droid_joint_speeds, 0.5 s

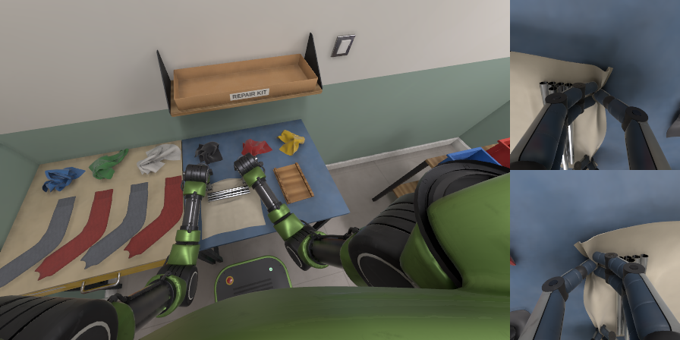R joints -20 6 96 -14 -66 -158, 544 -74 798, -1 0 -100, -100 1 1, 0, tips 0 -7 146, 12 5 147, -12 4 147. L joints -16 5 98 -10 -64 -164, 546 110 798, -1 0 -100, 100 -1 -1, 0, tips 0 7 146, 12 -5 147, -12 -5 147. Torso joints 613. Base. Camera 98 -16 1604, 51 -12 -85, -23 -97 0

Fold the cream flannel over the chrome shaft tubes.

[-0.01, -0.02, 0.08, -0.02, -0.03, 0.00, 1.00, 0.000, 0.000, 0.000, 0.000, 0.000, 0.000, 0.000, 0.000, 0.000, 0.00, -0.03, 0.09, 0.00, -0.03, -0.01, 1.00, 0.000, 0.000, 0.000, 0.000, 0.000, 0.000, 0.000, 0.000, 0.000, 0.000, 0.000, 0.000, 0.000]
